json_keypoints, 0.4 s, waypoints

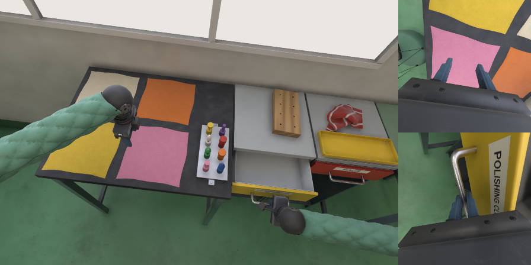R 616 -205 746, 47 0 -88, 88 -1 47, 12. L 750 391 981, -1 0 -100, 100 -1 -1, 56. Base. Camera 362 160 1709, 51 -2 -86, 8 -99 7
{"right": {"points": [559.4, -204.9, 851.8, 601.8, -205.4, 738.4, 629.9, -205.5, 753.4]}, "left": {"points": [750.4, 390.9, 1101.2, 787.7, 390.7, 981.0, 711.7, 391.3, 981.4]}, "base": [0.0, 0.0, 0.000]}

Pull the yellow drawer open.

{"right": {"points": [547.5, -205.8, 851.9, 591.4, -206.5, 739.4, 615.9, -206.6, 752.3]}, "left": {"points": [750.3, 390.9, 1101.3, 787.6, 390.7, 981.1, 711.7, 391.3, 981.5]}, "base": [-0.2, 0.2, 0.000]}
